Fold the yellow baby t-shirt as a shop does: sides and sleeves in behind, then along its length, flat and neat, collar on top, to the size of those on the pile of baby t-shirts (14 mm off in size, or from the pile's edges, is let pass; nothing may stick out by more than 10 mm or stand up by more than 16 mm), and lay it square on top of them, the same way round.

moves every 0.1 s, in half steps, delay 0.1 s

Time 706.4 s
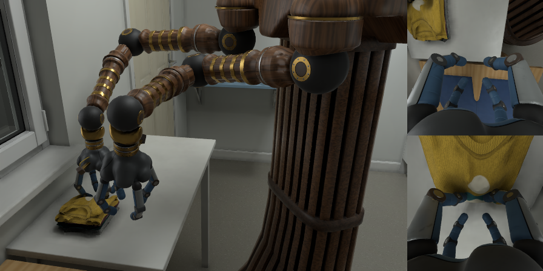C523 R409670525500600499443501582061t500460678i539500678m500541679r459500679e432550614 L451635453490598519583498556062t500540679i541500679m500459679r459500679e498562535

hold
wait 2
Rt500497502i504500502
R503492499
R503466497
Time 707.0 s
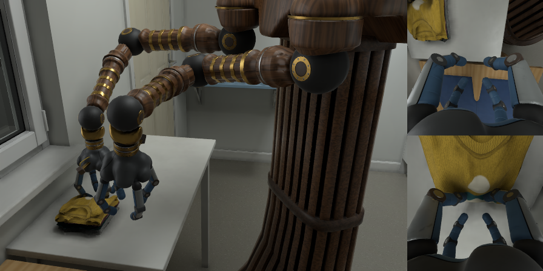C523 R409670525500600499443501582062t500460679i540500679m500541679r459500679e432550614 L451635453490598519583498556062t500540679i541500679m500459679r459500679e498562534

R503452497e498470499
R501454496e498468499 L503498499
R508462496t500500499i500500499e498474499
R518472498t500501499i498500499
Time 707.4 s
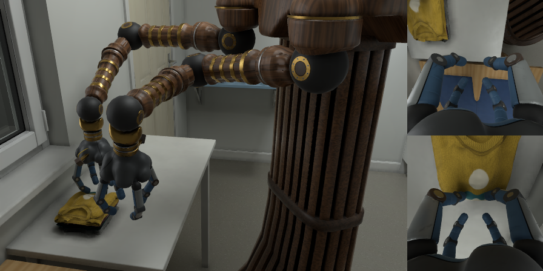C523 R409661524500600500443500582064t500458680i543500680m500541679r459500679e432544614 L450635453490598519583498556062t500540679i541500679m500459679r459500679e498562535

R523480500
R525484500
R520498498t500501500
R511516498
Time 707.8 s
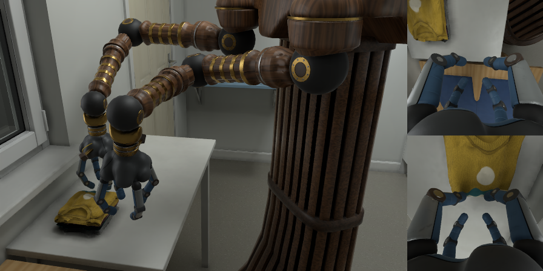C523 R414657524500600500443500582063t500458679i542500679m500541679r459500679e433541616 L450635453490598519583498556062t500540679i541500679m500459679r459500679e498562535

R504534499
R502548501e496530492
R502548501
R503538499
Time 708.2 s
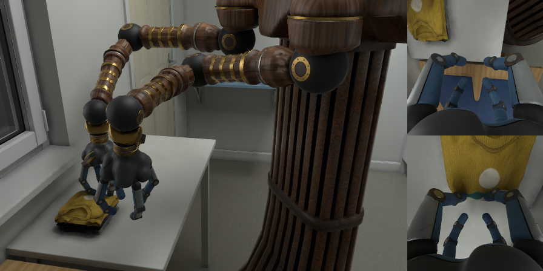C523 R415666525500600500443500582062t500459679i542500679m500541679r459500679e432545615 L450635453490598519583498556062t500540679i541500679m500459679r459500679e498562535

R504524499
R503510499
R502494501t500499500
R502478501
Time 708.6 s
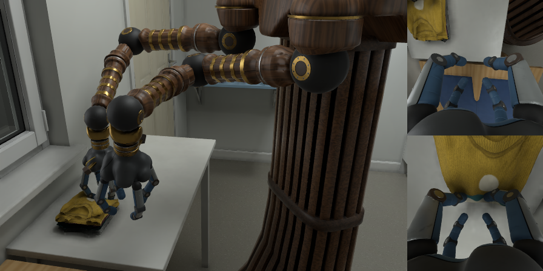C523 R415670524500600499443500582061t500460679i540500679m500541679r459500679e432549614 L451635453490598519583498556062t500540679i541500679m500459679r459500679e499562535

R503462499t500498500
R503450499e499466502
R507454498e499466502
R517466495t500501500
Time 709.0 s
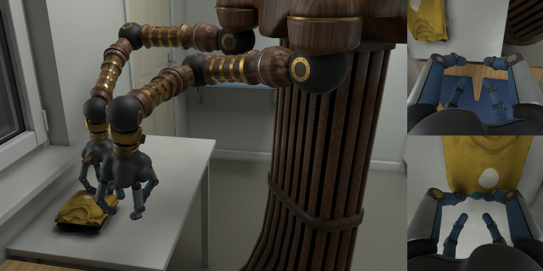C523 R415661525500600500443500582063t500458679i541500679m500541679r459500679e433544615 L450635453490598519583498556062t500540679i541500679m500459679r459500679e498562535

R523478493t500501500
R525486494
R519498494
R510516497
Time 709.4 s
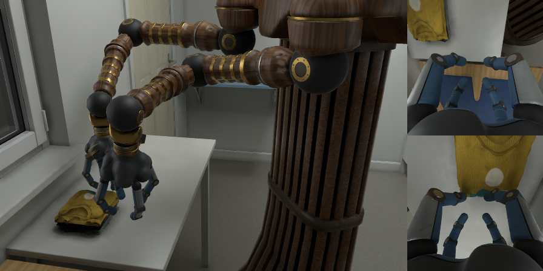C523 R419657524500600500443500583062t500459679i541500679m500541679r459500679e433541616 L450635453490598519583498556062t500540679i541500679m500459679r459500679e498562535

R504534499
R503546499e496532492
R503548499e496530492
R502538501e498528493
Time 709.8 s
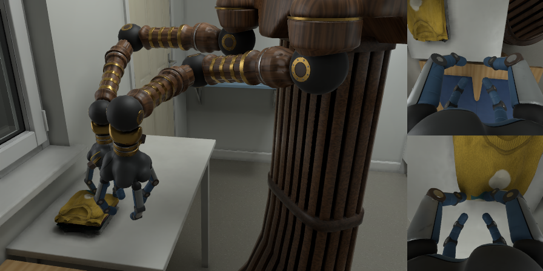C523 R419666523500600500443500582062t500459679i541500679m500541679r459500679e432546615 L450635453490598519583498556062t500540679i541500679m500459679r459500679e498562535

R503524499e499522496
R503510499e500510500
Re499502497
R502502501
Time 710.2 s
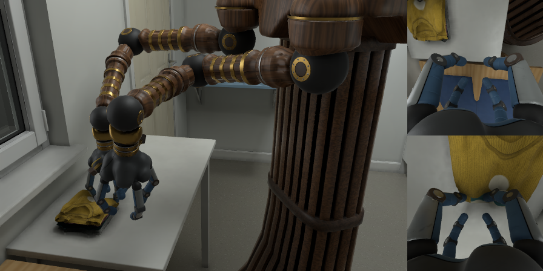C523 R419670523500600500443500582062t500460678i539500678m500541679r459500679e432549614 L451635453490598519583498556062t500540679i541500679m500459679r459500679e498562535

Rt500499501
hold
Ri502501501
Ri503501501
hold
Rt500499500
Ri503500501
hold
Ri504500501
R504492499i504500502
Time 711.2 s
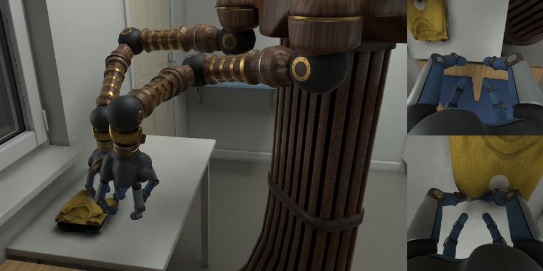C523 R419670523500600499443500582062t500459679i540500678m500541679r459500679e432549614 L451635453490598519583498556062t500540679i541500679m500459679r459500679e498562535

R505472498
R505456498
R503452497t500499500
R499458497i499500500e499470502
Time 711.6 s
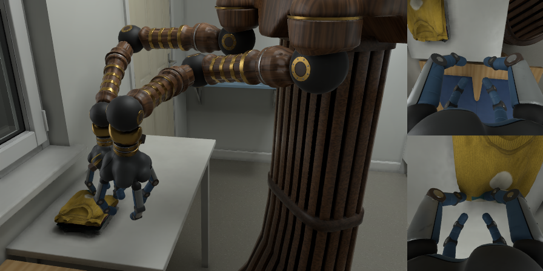C523 R420665523500600500443500582062t500459679i543500680m500541679r459500679e432546615 L450635453490598519583498556062t500540679i541500679m500459679r459500679e498562535

R487466502t500501500i498500499
R473474503t500501500
R461482508i498500499
R455488508
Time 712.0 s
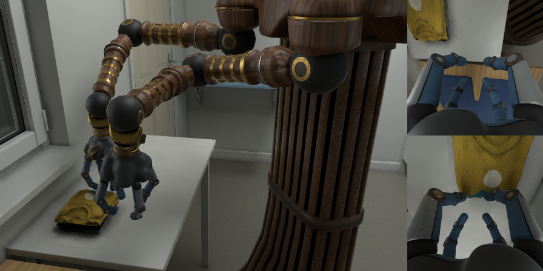C523 R417658524500600500443500582062t500459679i542500679m500541679r459500679e433541615 L451635453490598519583498556062t500540679i541500679m500459679r459500679e498562535

R453496507e498500495
R458504506e495504490
R465508505
R476512502
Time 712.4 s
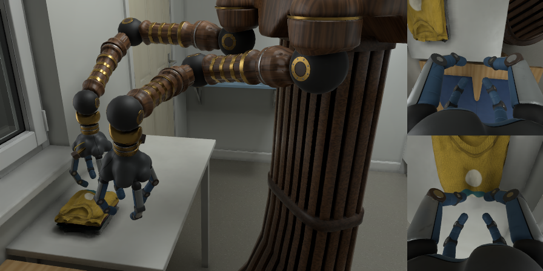C523 R406657526500600500443500582062t500459679i541500679m500541679r459500679e432540615 L450635453490598519583498556062t500540679i541500679m500459679r459500679e498562535

R489522501
R500532500
R504542499
R503544499e496528488
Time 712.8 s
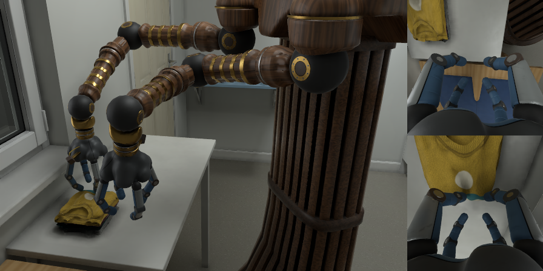C523 R403662526500600500443500582062t500459679i541500679m500541679r459500679e432544614 L450635453490598519583498556062t500540679i541500679m500459679r459500679e499562535

R502536501
R502522501
R504510501
R504496501
